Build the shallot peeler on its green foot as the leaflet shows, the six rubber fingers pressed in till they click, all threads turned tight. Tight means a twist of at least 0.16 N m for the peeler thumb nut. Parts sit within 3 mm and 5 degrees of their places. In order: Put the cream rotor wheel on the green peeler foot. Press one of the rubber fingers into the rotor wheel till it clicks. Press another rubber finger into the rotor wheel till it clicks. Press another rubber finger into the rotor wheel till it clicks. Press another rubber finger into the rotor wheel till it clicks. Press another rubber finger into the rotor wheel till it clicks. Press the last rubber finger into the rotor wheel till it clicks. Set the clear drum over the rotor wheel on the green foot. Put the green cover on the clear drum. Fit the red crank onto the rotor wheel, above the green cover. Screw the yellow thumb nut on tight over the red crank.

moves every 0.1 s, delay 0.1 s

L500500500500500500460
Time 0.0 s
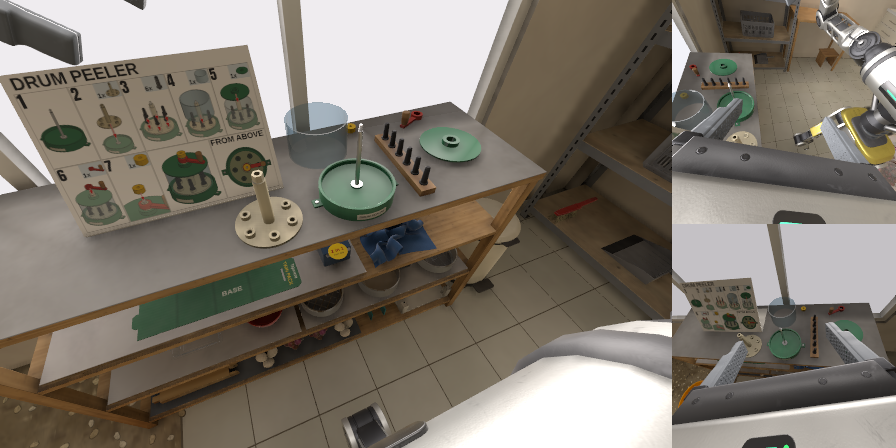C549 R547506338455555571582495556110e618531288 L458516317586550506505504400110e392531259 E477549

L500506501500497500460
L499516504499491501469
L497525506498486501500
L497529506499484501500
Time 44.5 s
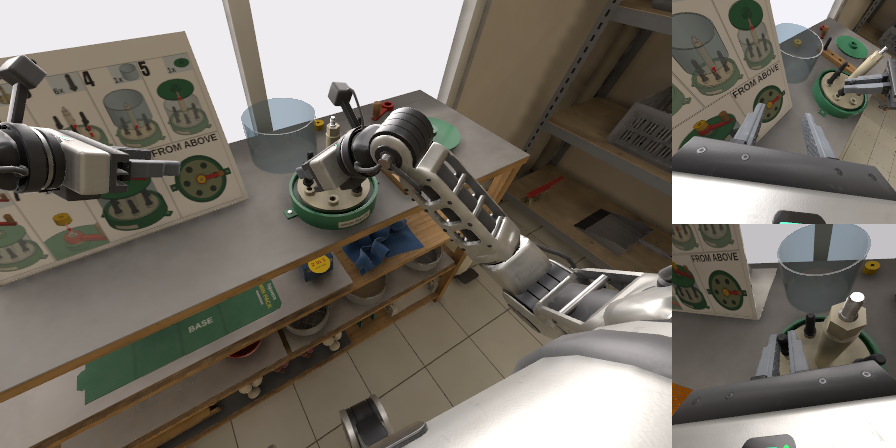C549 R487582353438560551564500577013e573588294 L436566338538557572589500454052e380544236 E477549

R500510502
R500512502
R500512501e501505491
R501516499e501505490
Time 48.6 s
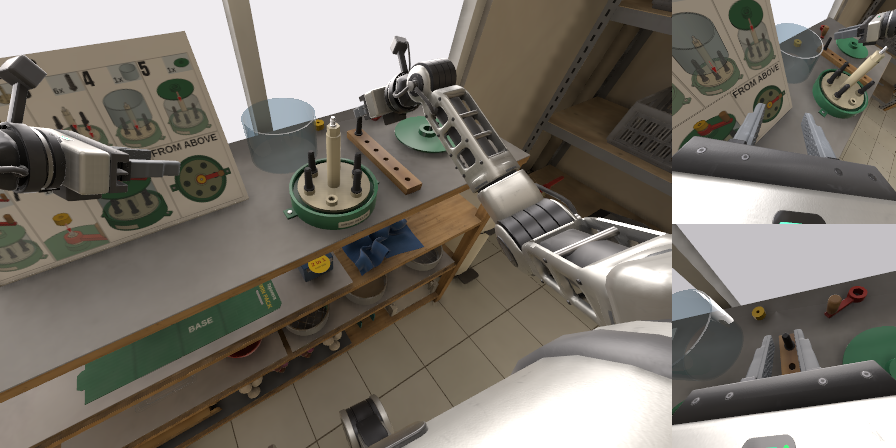C549 R517583408459559569586500551029e570576309 L436566338538557572589500454052e380544236 E477549

hold
R498507503499500499500
R497514507
R495516508
R495517507
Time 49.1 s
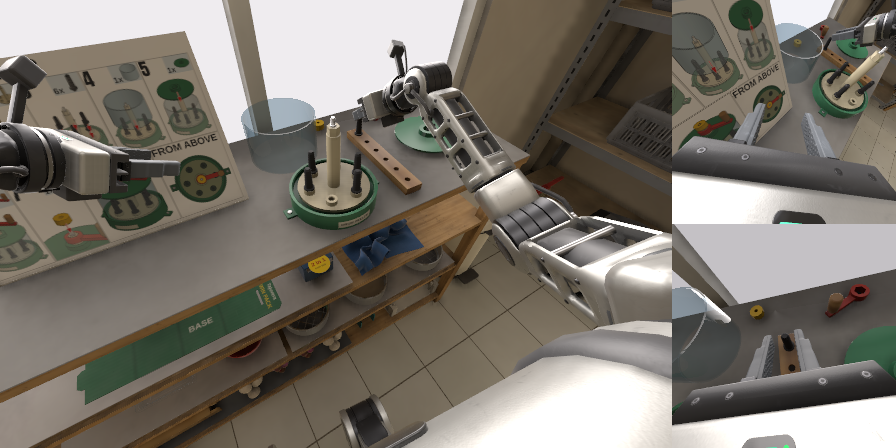C549 R517586410459560569586500551029e568575310 L436566338538557572589500454052e380544236 E477549

R496515507
R497513507
R497508504
hold
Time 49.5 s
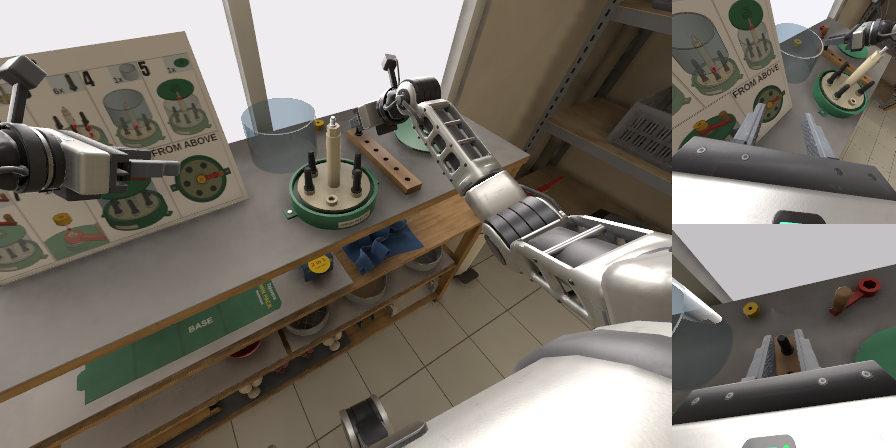C549 R515592412459560569586500551029e565576310 L436566338538557572589500454052e380544236 E477549

hold
R501500500500500500471
hold
hold
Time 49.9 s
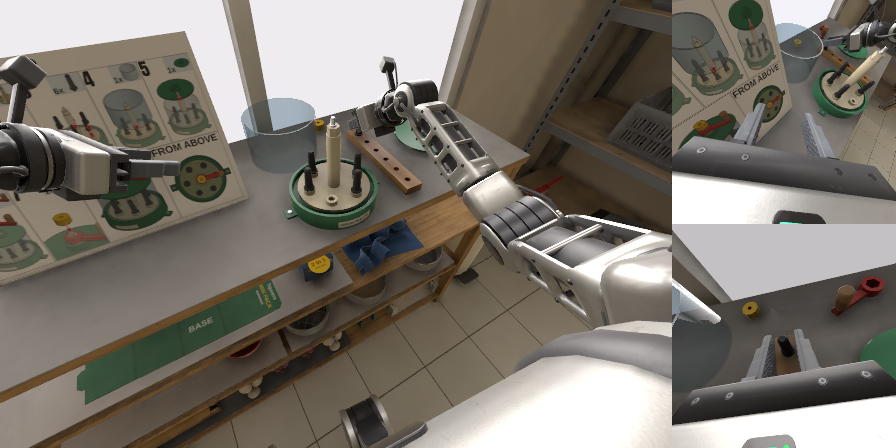C549 R515593413459560569586500551013e565576310 L436566338538557572589500454052e380544236 E477549

hold
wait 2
R502492496
R504484491500499500500
R510480477500497500500
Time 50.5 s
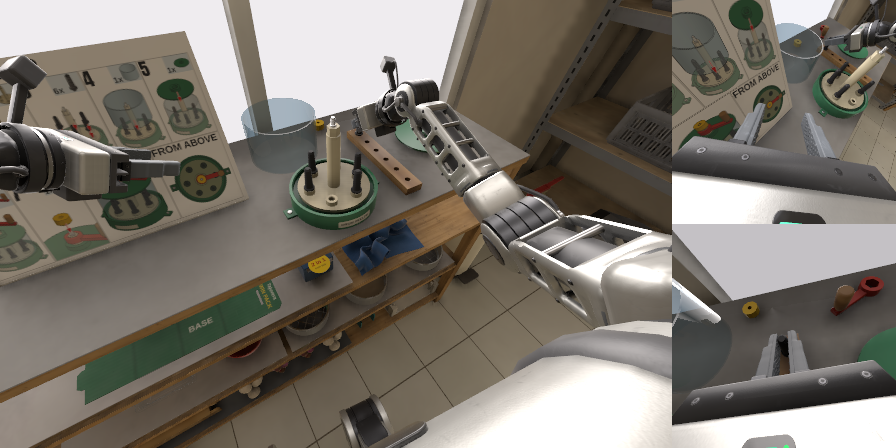C549 R515591412459560569586500551012e567576310 L436566338538557572589500454052e380544236 E477549

R516482462500495500500e530509481
R517483453500494500500
R513484450500494501500
R509487447500494500500
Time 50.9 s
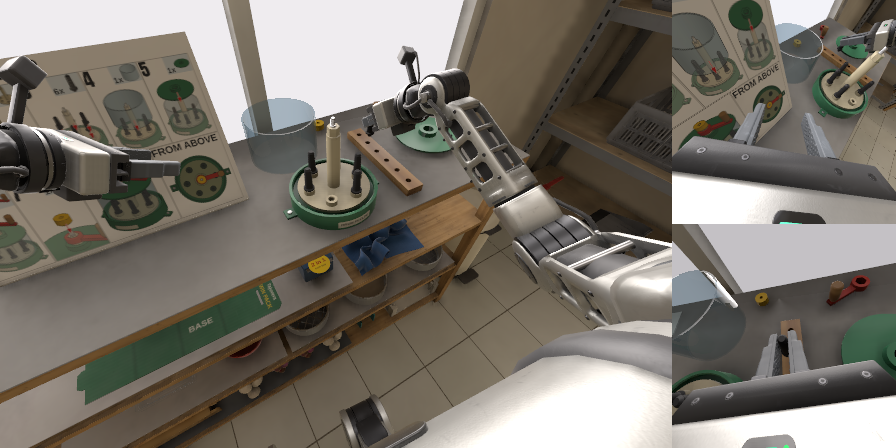C549 R521583395454560566582499557012e581579300 L436566338538557572589500454052e380544236 E477549

R505489445500494500500
R501491444499493500500e525505472
R498494444499493500500
R494497445500494500500
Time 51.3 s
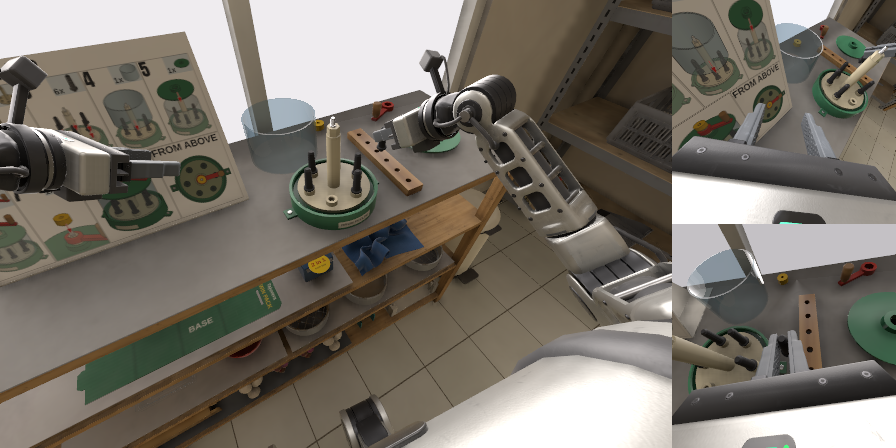C549 R523578374449560562577500564012e591581291 L436566338538557572589500454052e380544236 E477549

R490498445500494501500
R483500447499494500500
R475502452499494500500
R463506470500494500500
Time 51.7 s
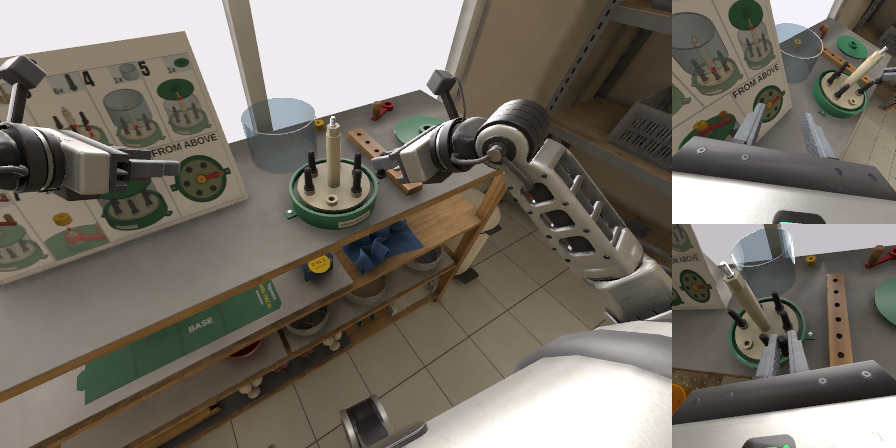C549 R519577350444560557571500570012e597582280 L436566338538557572589500454052e380544236 E477549

R455509490500494501500
R459509506500495501500
R470507512500496500500
R484503509
